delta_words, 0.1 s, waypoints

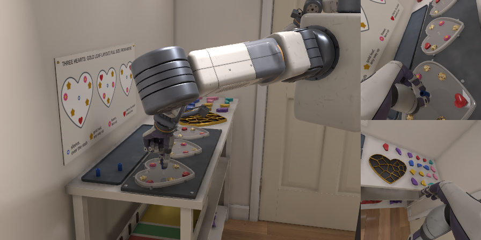R 425 161 1536, 0 100 0, -69 0 72, 96, tips 15 -12 123, 21 106 124, 4 106 125, -13 107 122, -28 104 102. L -49 416 1006, 0 100 0, 38 0 -93, 2, tips 15 -33 125, 16 -57 126, 7 -44 68, -10 -41 61, -21 -40 55. Base. Camera 456, 0 27 96, 100 0 0

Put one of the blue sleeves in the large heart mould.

L down 1 tipaway 0 close 2t501495498i501505499m500500501r500501500l500500500 B500500500
